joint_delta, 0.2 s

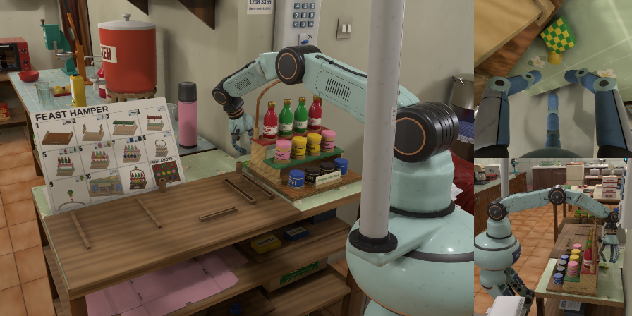R joints -5 64 49 -30 66 6, 655 -53 66, -1 -45 -89, 97 20 -12, 41, tips 0 -28 146, 24 14 146, -25 14 146. Torso joints 282. Base. Camera -483 810 634, 75 -53 -40, -56 -82 3

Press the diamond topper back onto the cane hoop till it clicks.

R501498518495487531499i501500500m499500500 B500500500
